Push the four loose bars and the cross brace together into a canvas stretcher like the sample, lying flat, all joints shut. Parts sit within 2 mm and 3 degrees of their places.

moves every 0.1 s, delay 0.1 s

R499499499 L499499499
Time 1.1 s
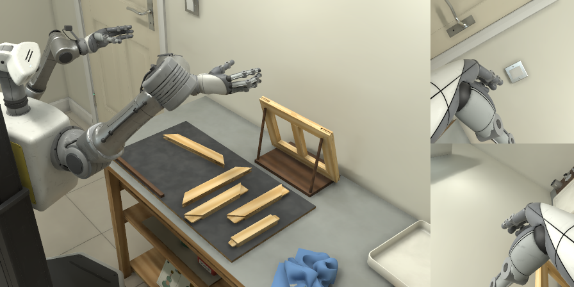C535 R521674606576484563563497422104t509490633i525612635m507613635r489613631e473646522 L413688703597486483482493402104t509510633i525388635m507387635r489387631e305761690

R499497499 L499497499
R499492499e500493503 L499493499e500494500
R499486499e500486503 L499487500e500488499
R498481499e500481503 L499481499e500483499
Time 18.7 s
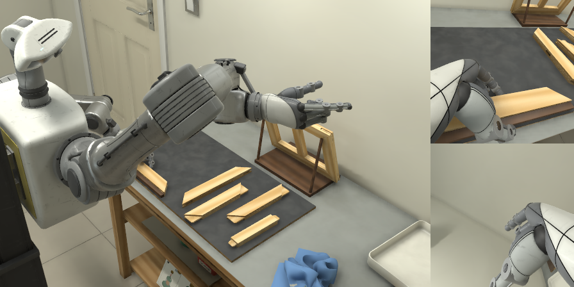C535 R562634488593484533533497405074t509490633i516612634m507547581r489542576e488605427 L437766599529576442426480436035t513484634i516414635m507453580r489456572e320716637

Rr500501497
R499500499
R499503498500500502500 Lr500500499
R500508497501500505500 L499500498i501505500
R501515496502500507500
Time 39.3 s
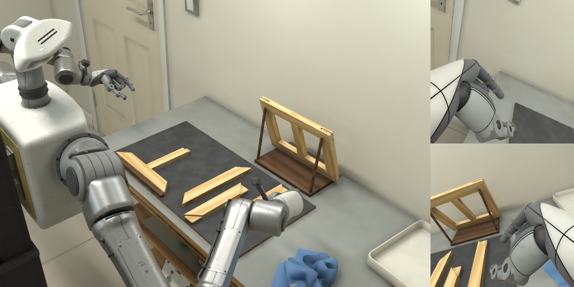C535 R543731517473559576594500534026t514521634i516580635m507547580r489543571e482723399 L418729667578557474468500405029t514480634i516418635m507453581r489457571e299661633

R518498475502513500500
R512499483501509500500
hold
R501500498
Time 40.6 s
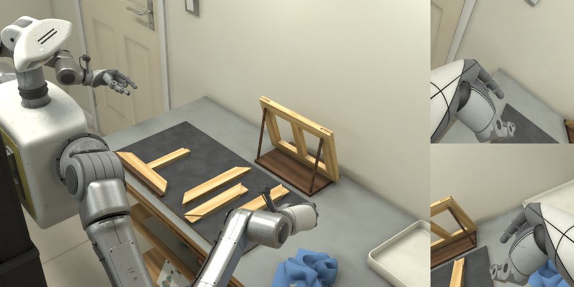C535 R552729506489557581599500514026t514521634i516580635m507547580r489543571e475728398 L421725666588539472479480404029t514480634i516418635m507453581r489457571e298665633

L511481500465485479500e498523499
L511480502459484476500e500518502
L512480505454483474500e500526500
L511481507448483472500e501535498
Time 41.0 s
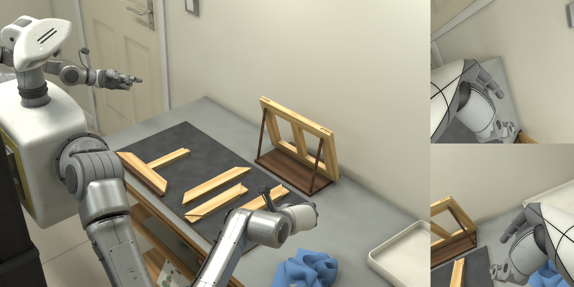C535 R552729506489557581599500514026t514521634i516580635m507547580r489543571e475727398 L427715668599494485485436425029t514480634i516418635m507453581r489457571e296675632

L509484510444483470500e503537498
L508487512439484469500e506537498
L510492512434485467500e510540499
L512498511430486465500e512543498
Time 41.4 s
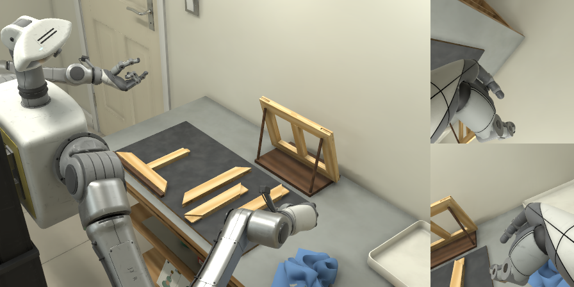C535 R552729506489557581599500514026t514521634i516580635m507547580r489543571e475728398 L431707675584458534457410492029t514480634i516418635m507453581r489457571e298690631

L515505508426488465500e517545498
L519510503423491465500e522545498
L525515496421494466500e526544498
L531517488421496467500e530543498
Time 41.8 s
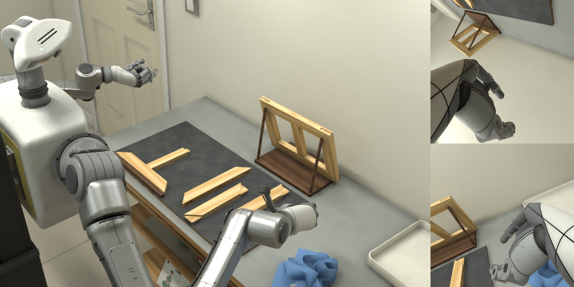C535 R552729506489557581599500514026t514521634i516580635m507547580r489543571e475728398 L438712680557492582419479554029t514480634i516418635m507453581r489457571e305708631

L539518484426497471500e537540500
L547519482433497478500e545536503
L554523475439498486500e550530505
L558526463443500492500e553524506
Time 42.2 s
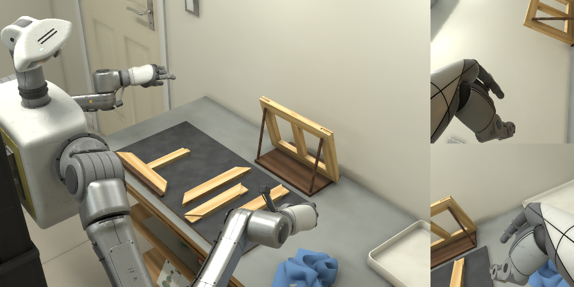C535 R552729506489557581599500514026t514521634i516580635m507547580r489543571e475728398 L457723673562552559425562524029t514480634i516418635m507453581r489457571e321725631

L558525451447503497500e554518506
L555522440450506502500e553513505
L551519431454508506500e553509504
L545515425459510509500e551505503
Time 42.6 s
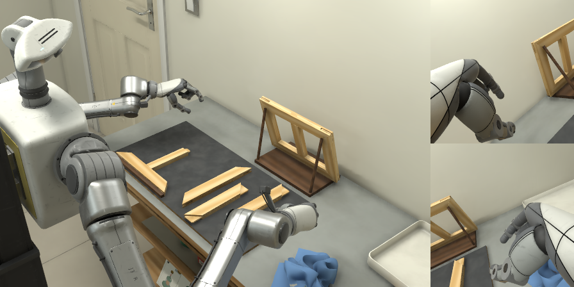C535 R552730506489557581599500514026t514521634i516580635m507547580r489543571e475728398 L483735648565576501427563474029t514480634i516418635m507453581r489457571e344734634

L537511423464512512500e548502503
L528507424469512513500e544499502
L519504428473512514500e539496501
L512501434478512514500
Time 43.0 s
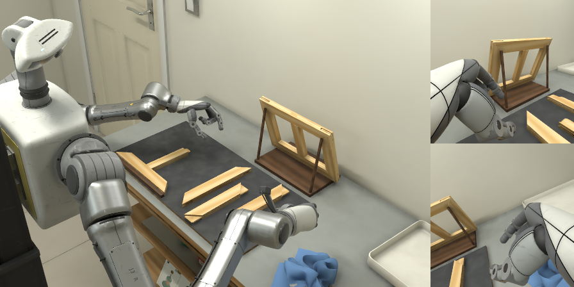C535 R552730506489557581599500514026t514521634i516580635m507547580r489543571e475728398 L498740612548573451413531462029t514480634i516418635m507453581r489457571e365737634

L506500443483511513500
L502499453487509511500
L500498464491507509500
L498498476494506506500
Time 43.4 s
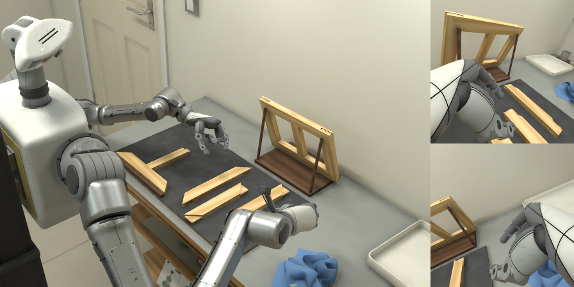C535 R552730506489557581599500514026t514521634i516580635m507547580r489543571e475727398 L501740587526564428405505470029t514480634i516418635m507453581r489457571e378735633

L498499486497504503500
L498500495
hold
L499499501500500500500
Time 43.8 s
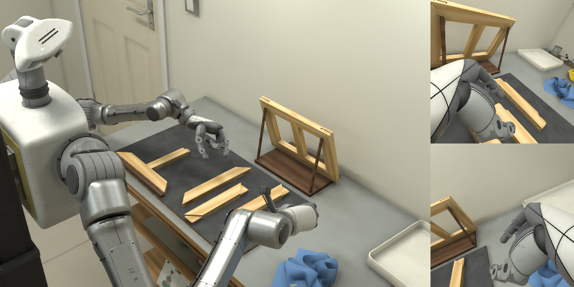C535 R552730506489557581599500514026t514521634i516580635m507547580r489543571e475728398 L500740581520562424403500475029t514480634i516418635m507453581r489457571e382735633

hold
Lt500502500i500498500
L499500500500505500500t499504500i500496500
L500501500500511500500
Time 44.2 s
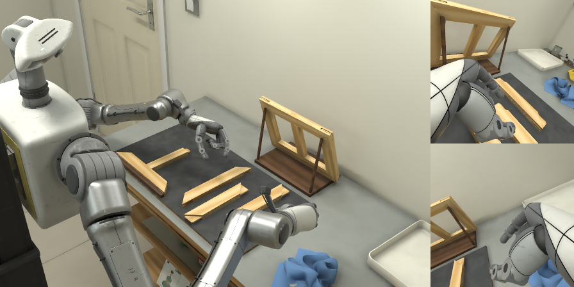C535 R552730506489557581599500514026t514521634i516580635m507547580r489543571e475728398 L500740581519562424403500476030t513481634i516417635m507453581r489457571e382734633

L501503502500515500500
L501505502500517500500
L502506501501518500500
L502506501501518500500
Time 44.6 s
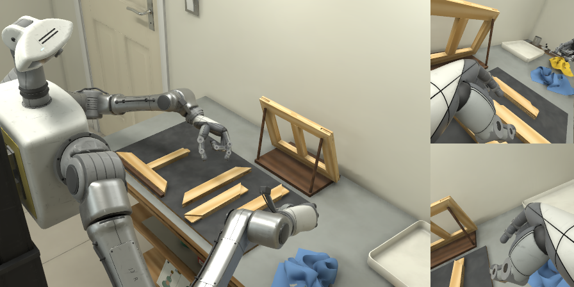C535 R552730506489557581599500514026t514521634i516580635m507547580r489543571e475728398 L500742582501562421400500498035t513484634i516414635m507453581r489457571e387727638

L501507500502518499500
L501508500503518499500
L501508500503518499500
L501509499504519499500
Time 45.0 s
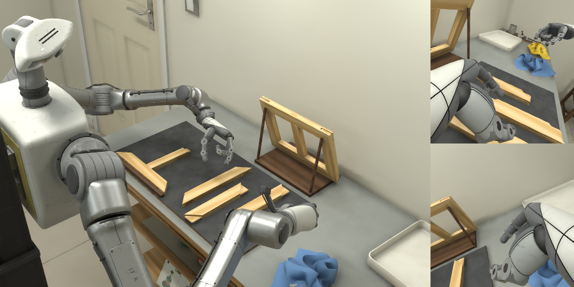C535 R552730506489557581599500514026t514521634i516580635m507547580r489543571e475728398 L501746582481564426403500525035t513484634i516414635m507453581r489457571e397722637

L501511499505518499500
L501511499505518498500
L501512499505518497500
L501513499505517497500
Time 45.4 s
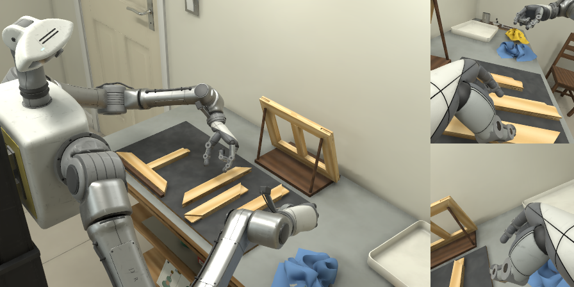C535 R552730506489557581599500514026t514521634i516580635m507547580r489543571e475728398 L501751582463569438414500551035t513484634i516414635m507453581r489457571e409719633

L500514498506517496500
L500513498506517495500
L499512499505514496500
L499510499504510497500
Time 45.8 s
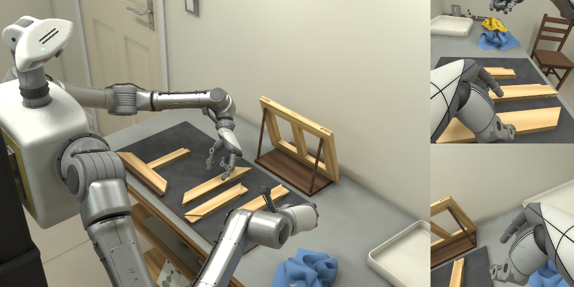C535 R552730506489557581599500514026t514521634i516580635m507547580r489543571e475728398 L501758582454576454430501571035t513484634i516414635m507453581r489457571e420716626

L499505500502506498500
hold
hold
hold
hold
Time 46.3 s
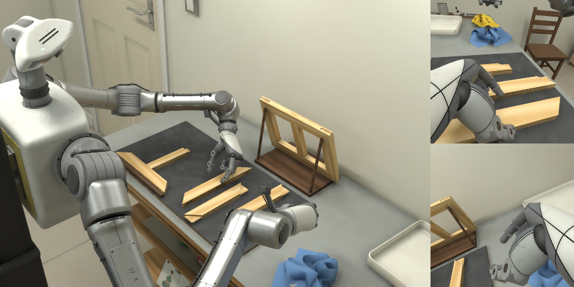C535 R552730506489557581599500514026t514521634i516580635m507547580r489543571e475728398 L501760582452578459435500576035t513484634i516414635m507453581r489457571e424715624

hold
L498499501
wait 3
L498506499t501496500i500503500
L497512498500501500500t501494500i500505500
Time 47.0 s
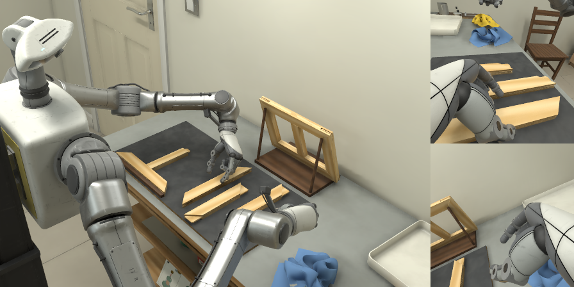C535 R552730506489557581599500514026t514521634i516580635m507547580r489543571e475728398 L501760582452578459435500576035t513484634i516414635m507453581r489457571e424715624

L497513499
L498512500i500505500
L499510500t500498500i500504500
L499507500t500498500i500504500
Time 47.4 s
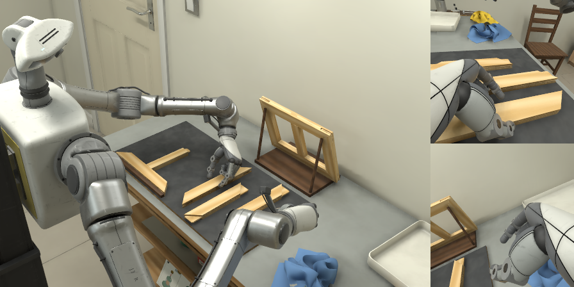C535 R552730506489557581599500514026t514521634i516580635m507547580r489543571e475728398 L500766582452577459436500577026t514479634i516419635m507453581r489457571e424717622

Lt501497500i500504500
L499500500501500499500t500502500i500504500
Li500504500
Lt500494499i500505499m500500499
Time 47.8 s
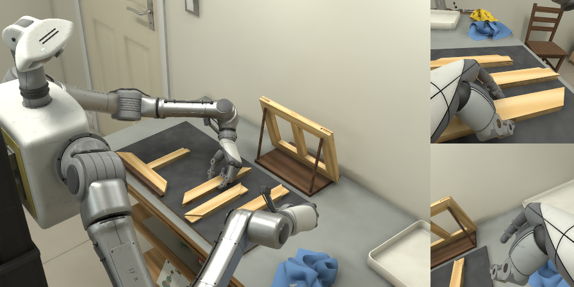C535 R552730506489557581599500514026t514521634i516580635m507547580r489543571e475728398 L500768582452578460436500577024t514478634i516423635m507453581r489457571e424718621

Lt502483497i502513497m500500497r500499498
Lt502474494i503522493m500500496r501500497
Lt502474493i503523492
Lt502474493i503525492m500500497r500500497
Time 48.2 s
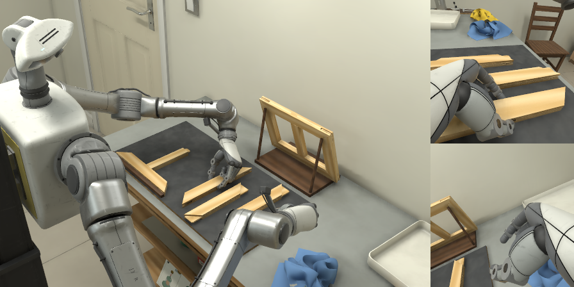C535 R552730506489557581599500514026t514521634i516580635m507547580r489543571e475728398 L500768582452578460436500577021t514476634i517426635m507453578r489456569e424718621

L498498500t502475493m500500497r500500497
L498494500t502474493m500500497r500500497
L499489500t502474493m500500497r500499497
L499484500t502475493m500500497r500499497
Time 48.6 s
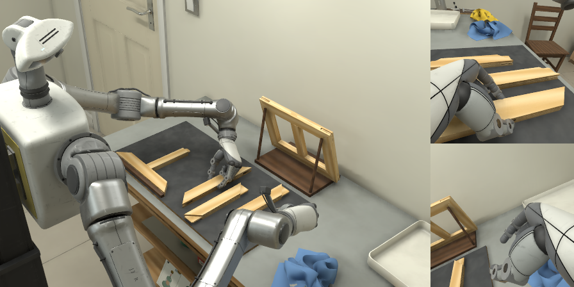C535 R552730506489557581599500514026t514521634i516580635m507547580r489543571e475728398 L500767582452578460436500577021t514476634i516426635m507453574r489457566e424718622

L498482501499499501500t501474493m500500497r500499497
L496484508499495501500t501474493m500500497r500499497e492494512
L495489516500489500500t501474493m500500497
L493491521500485500500t501474493m500499498r500499499
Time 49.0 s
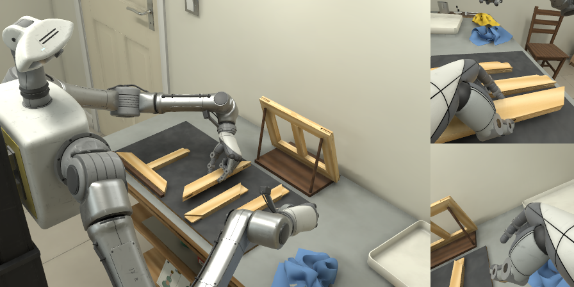C535 R552730505488557581599500514026t514521634i516580635m507547580r489543571e475728398 L500761583453578458433500574021t514476634i516426635m507453570r489455562e422716625

L492491524500483500500t501474493m500499498r500498499
L492491526500482500500t501474493
R499499500 L491492526499481500500t501475493
L491494525499481499500t501474493
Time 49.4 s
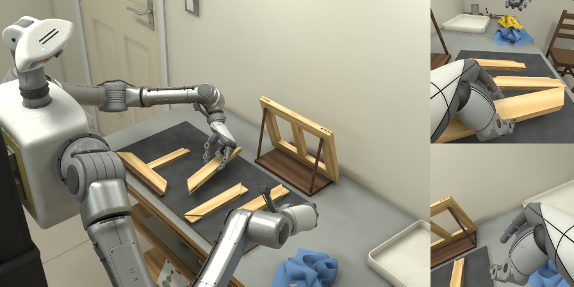C535 R552729506488557581599500514026t514521634i516580635m507547580r489543571e475728398 L498757593465578448417499556021t514476634i516426635m507452568r489453560e409717634

L491494525500482499500t501474493
L491495525500482500500t501474493
L492497525500482500500t501474493
L492498524500482500500t500474493
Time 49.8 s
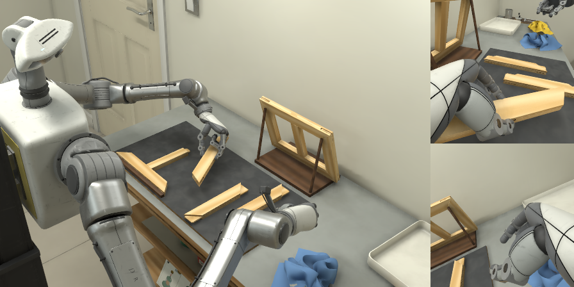C535 R552730506488557581599500514026t514521634i516580635m507547580r489543571e475728398 L495755604481578440405500530021t514476634i516426635m507452568r489453560e393719641

L491498524500481500500t500475493
L491499524499482500500t500475493e471500507
L491500524499482500500t500474493
L491501524500482500500t500474493
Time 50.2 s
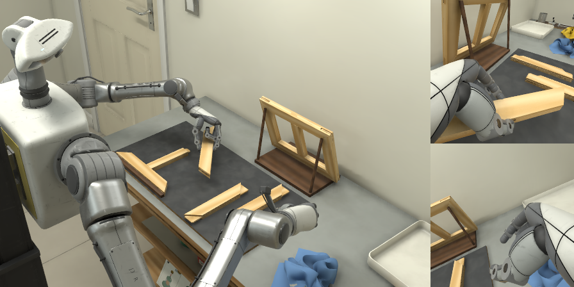C535 R552729506488557581599500514026t514521634i516580635m507547580r489543571e475728398 L493754614498578437400499503021t514476634i516426635m507452568r489453560e380719644

L491502523500482499500t500474493
L492502523500482499500t500474493
L492503523500481500500t500474493
L492504523500481500500t500474493
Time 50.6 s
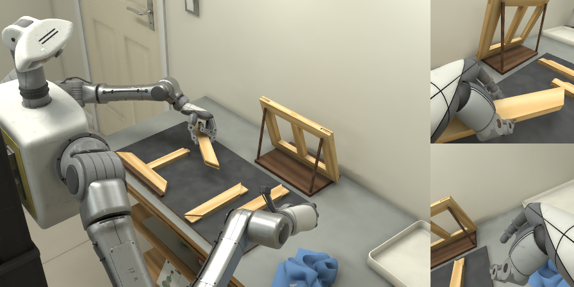C535 R552730506488557581599500514026t514521634i516580635m507547580r489543571e475728398 L490755625515578439403500475021t514476634i516426635m507452568r489453560e369721645

L492505523500482500500t500474493
L492507523500482500500t500474493
L492507522501482500500t499474493
L493507518501485500500t499474493
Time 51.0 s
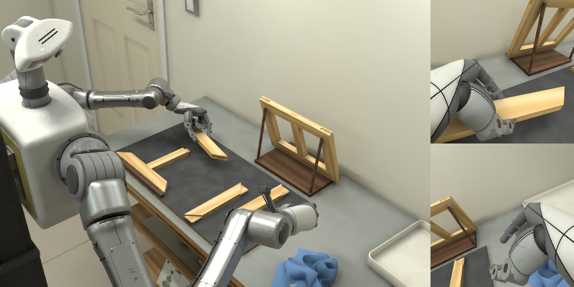C535 R552730506488557581599500514026t514521634i516580635m507547580r489543571e475728398 L487758636531578445414499449021t514476634i516426635m507452568r489453560e361726642

L495506513500489500500t499474493
L497504507500494500500t499474493
Lt499474493
Lt499474493
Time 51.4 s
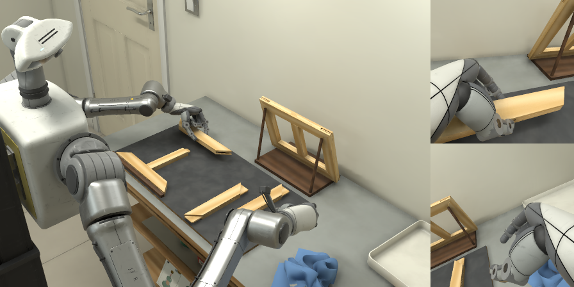C535 R552729506489557581599500514026t514521634i516580635m507547580r489543571e475728398 L486760642540578452423499436021t514476634i516426635m507452568r489453560e358731638

Lt499474493
Lt499474493
Lt499474493
Lt499474493
L500498500t499474493
Lt499474493
Lt498474493
Lt498474493
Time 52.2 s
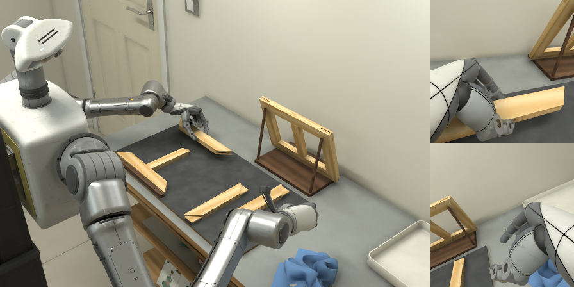C535 R552730506489557581599500514026t514521634i516580635m507547580r489543571e475728398 L486760642540578452424499436021t514476634i516426635m507452568r489453560e358731638

Lt498474493
L499502499t498474493
L500508499500500499500t498474493
L500512499t498474493
L499513500t498474493
L499512500t498474493
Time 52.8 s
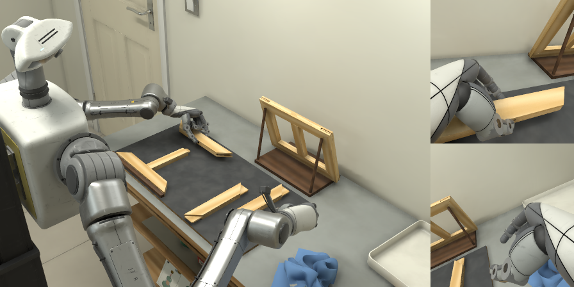C535 R552730506489557581599500514026t514521634i516580635m507547580r489543571e475728398 L486763642541578452424500436021t514476634i516426635m507452568r489453560e358733637

L499510500501499499500t498474493
L498506500t498474493
Lt498474493
Lt497474493
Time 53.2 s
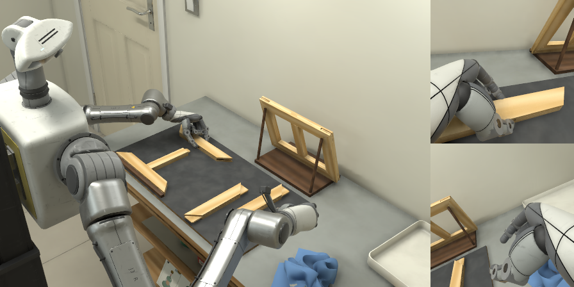C535 R552730506489557581599500514026t514521634i516580635m507547580r489543571e475728398 L486768642542578453424501435021t514476634i516426635m507452568r489453560e358735635

Lt497474493
Lt497474493
R497500505500503500500t499496500i500504500 Lt498487497i502513497
R493502513500508500500t499495500i500506500 Lt500499500i500501500
R490504521500512500500 Lt500501500i500499500
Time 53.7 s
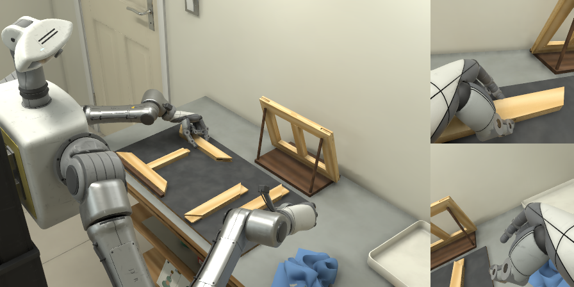C535 R552730507491557581599500510029t513519634i516582635m507547580r489543571e475729399 L486768642542578453424501435022t514476634i516426635m507452568r489453560e358735635

R488506527499515499500 L499500500
R487508530499516499500 L499497500t500501500i500499500
R487510531499517500500 L499491500
R487511530498517500500 L499484499t499504500i500495500m500500501
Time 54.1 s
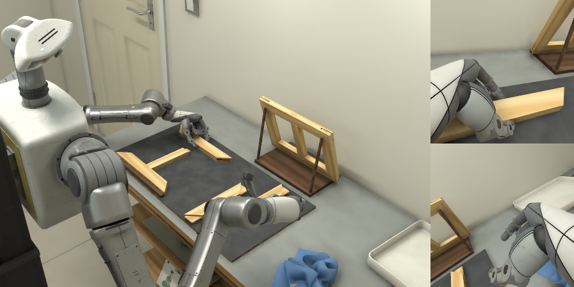C535 R548733519510558581599500488034t513516634i516586635m507547580r489543571e471748417 L486767642542578453424501435025t514479634i516424635m507452568r489453560e358735635

R487513530497517501500 L499479499t499506500i500493500m500501506r500502505
R487515530497517501500 L493478502499499500500t499504500m500502508
R487516531496516501500 L482480507498496499500m499502508r500501506
R487517531495516502500e494514555 L470480510497494498500t500499500i501499500m499500506r500501506
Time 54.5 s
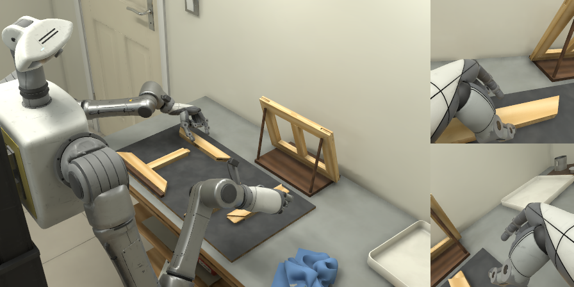C535 R544740531529561573593500463034t513516634i516586635m507547580r489543571e466762443 L484759643543577453425501434032t513483634i515417635m507453574r489455565e357732637

R488518530494516503500e495509553 L461477513497492497500m499499504r500501505
R489520529494516504500e495506551 L458476514497491496500m500499503r500501504
R489521529494515505500e503501543 L457477515496491496500r500501502
R490522529494515505500e509497539 L457478515496491496500
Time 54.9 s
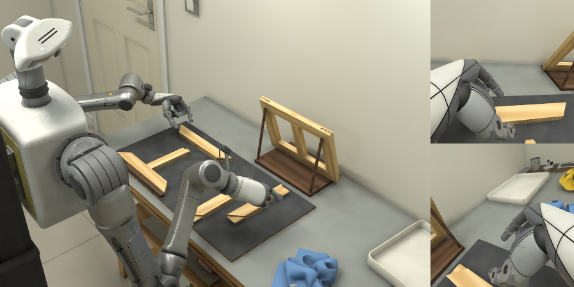C535 R539748544542568559581500442034t513516634i516586635m507547580r489543571e462767465 L468749649552573456434501425032t513482634i516416635m506453579r489456570e341730636

R491522528494515505500e504496542 L457479514497491496500
R491520524494513505500 L456480514497490496500
R492517519495510505500 L456481515497490496500
R495512512497507503500 L455482514497490496500
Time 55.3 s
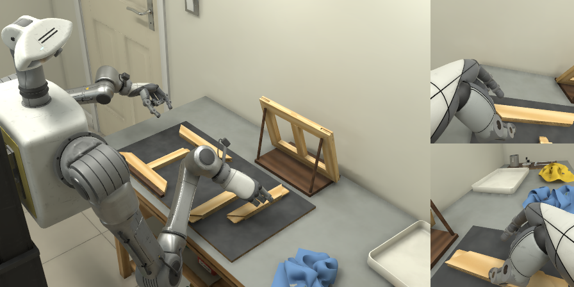C535 R535758555548576543567499426034t513516634i516586635m507547580r489543571e463766482 L449740656563567461447501415032t513482634i516416635m507453580r489457571e321725632

L455483514497490495500
L455484514497490495500
R500499498 L454485515498490495500e463485478
L459488514498491496500e468488478
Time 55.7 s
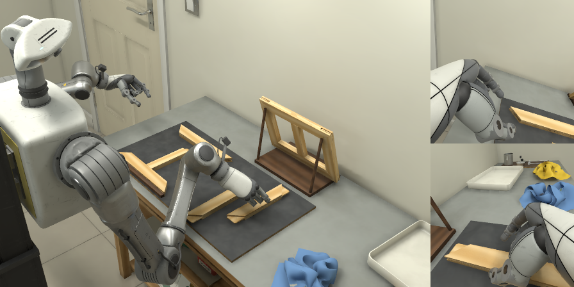C535 R534760557549578540564499423034t513516634i516586635m507547580r489543571e462765488 L430733663573561469460501408032t513482634i516416635m507453580r489457571e304720623

L467492511498493497500e477494481
L478496507499495497500e486498486
L491498503
L498498500500499500500
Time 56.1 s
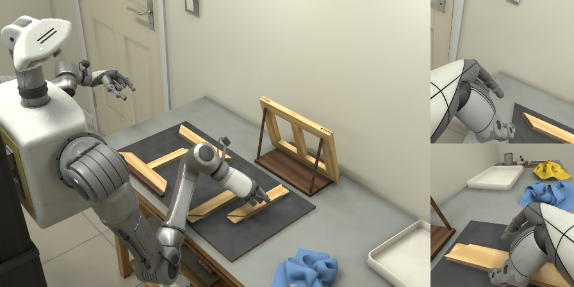C535 R534760557549578540564499423034t513516634i516586635m507547580r489543571e462765488 L418730667578557475469501405032t513482634i516416635m507453580r489457571e293717615

L500499499
hold
R500503498t500504500i500497500
R500509498501500501500t501505500i500495500
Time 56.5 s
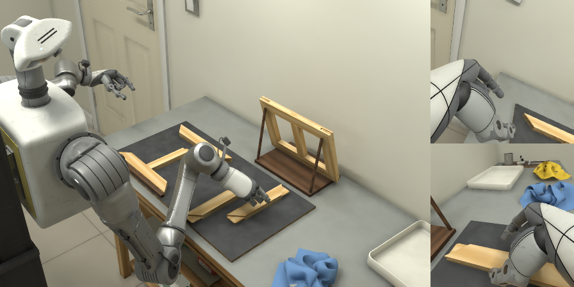C535 R534760557549578540564499423034t513516634i516586635m507547580r489543571e462765488 L418730667578557475469500405032t513482634i516416635m507453580r489457571e293717614

R501513498i500495500
R501513498t500503500i500495500
R500511498t500502500i500495500
R499508499t500502500i500495500
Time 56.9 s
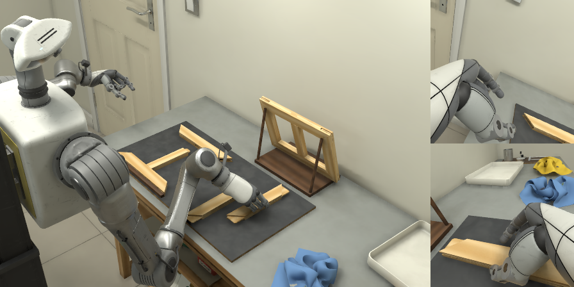C535 R535766556548578540564500423026t514521634i516580635m507547580r489543571e460766486 L417730667578557475469500405032t513482634i516416635m507453580r489457571e293717614

R499505499t500503500i500495500e501500497
R500502499t501503500i500495500
Rt500500501i500501500
Rt500508499i501491498m500500499r500500499
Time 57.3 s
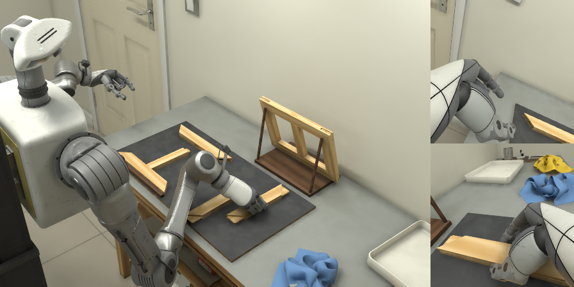C535 R535768556548578540564500423024t514522634i516577636m507547580r489543571e460766485 L417730667578557475469500405032t513482634i516416635m507453580r489457571e293717614

Rt501518496i502482495m500500496r500500497
Rt502526493i503474492
Rt502525493m500500497r500500497
Rt502526493i504474492m500500497r500500497
Rt502526493m500500497r500500497
R500497499t502526493m500500497r500500497
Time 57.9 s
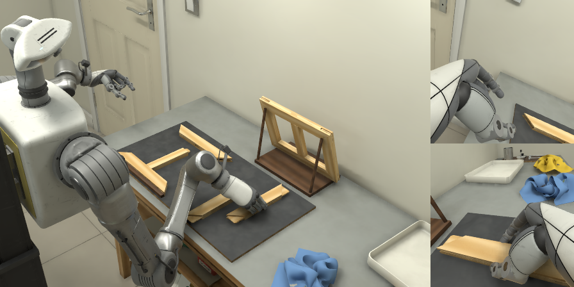C535 R535768556548578540564500423020t514524634i516574635m507547576r489543567e460766485 L418730667578557475469500405032t513482634i516416635m507453580r489457571e293717614

R500492499t502526492m500500497r500501497
R500487499t502526492m500500497r500501497
R500483499t502526492m500500497r500501497
R498484500500497500500t502526493m500500497
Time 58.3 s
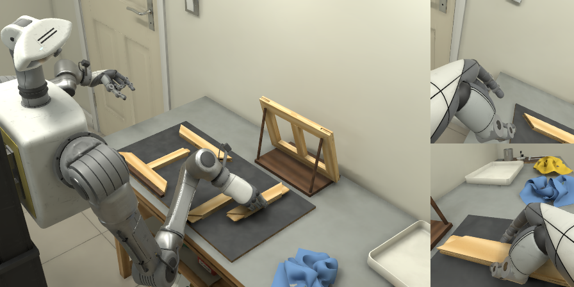C535 R535765556548578540564500423020t514524634i516574635m507547572r489544563e461766486 L418730667578557475469500405032t513482634i516416635m507453580r489457571e293717614

R496490501500492500500t502526493m500501497r500501498
R494495503501487500500t501526493e504501485
R493496503501484500500t501526493r500502499e506502480
R492496504500482500500t501526493e507501478
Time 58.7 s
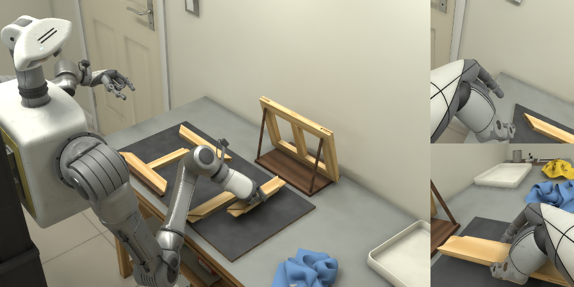C535 R533760558543578546572500431021t514524634i516574635m507548568r489545561e462766484 L417730668578557475469500405032t513482634i516416635m507453580r489457571e293717614

R491496505500481500500t501526493e513499475
R492496505501481500500t501526493e514497475
R492496505501481500500t501526493e511497477
R492496504500481500500t501526493e510497479
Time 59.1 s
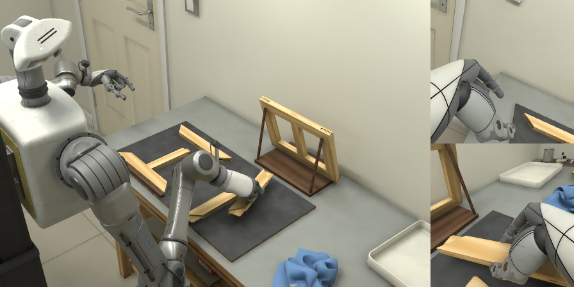C535 R529759561529578556588500453021t514524634i516574635m507548568r489547560e467765474 L417730667578557475469500405032t513482634i516416635m507453580r489457571e293717614

R492497504500481500500t501526493e511496479
R492497505501481500500t501526493e513495480
R492497506501481500500t501526493e514494481
R492497506500481500500t501526493e515492482
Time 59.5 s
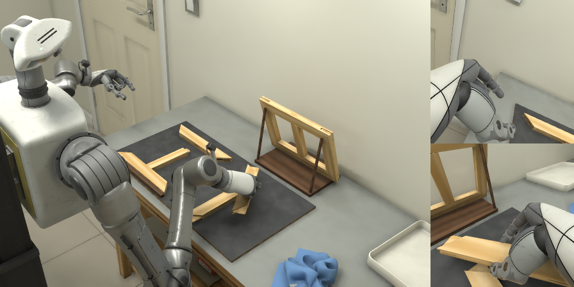C535 R525758564513578561598500480021t514524634i516574635m507548568r489547560e472764465 L417730667578557475469500405032t513482634i516416635m507453580r489457571e293717614

R493496506500481501500t501526493e517490482
R493496505501481501500t501526493e518490483
R493497505501481500500t501526493e519489483
R493497506501481500500t501526493
